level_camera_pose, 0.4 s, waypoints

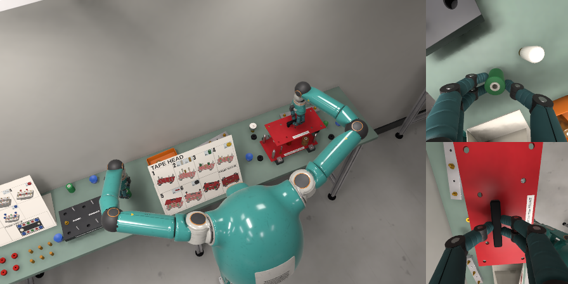R 357 1576 1163, 0 100 0, 38 0 -92, 9, tips 0 -14 145, 12 12 146, -12 12 146. L -491 1716 853, -1 100 0, 12 1 99, 24, tips 0 20 145, 12 -22 147, -12 -21 146. Base. Camera 2639, -3 83 55, 100 4 0
R589894541500600500538500408009t500500500i500500500m500500500 L377929463499600500512501599024t500500500i500500500m500500500 B500500500

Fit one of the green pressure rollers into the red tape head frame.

R589894541500600500539500408000t500538473i500466478m500468481 L377904463499600500512500599009t500485494i500513496m500512496
